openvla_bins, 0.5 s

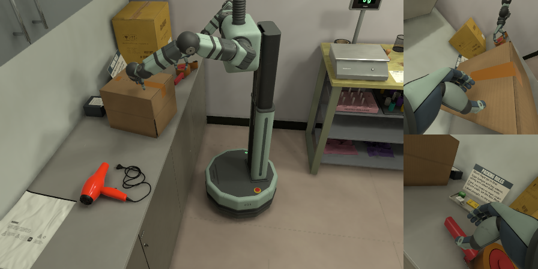R -139 -447 2075, -10 96 26, -99 -9 -5, 46, tips 13 10 104, 18 69 105, 4 68 105, -11 69 102. L -299 -252 1551, 13 60 79, 35 72 -60, 40, tips 13 -13 105, 18 -65 105, 4 -66 105, -10 -66 102. Base. Camera 1895, -4 -76 -64

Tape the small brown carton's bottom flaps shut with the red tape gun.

120 129 152 193 147 113 146 128 128 128 128 128 128 128 128 128 128 128 128 122 126 134 97 133 151 127 128 128 128 128 128 128 128 128 128 128 128 128 128 128 128
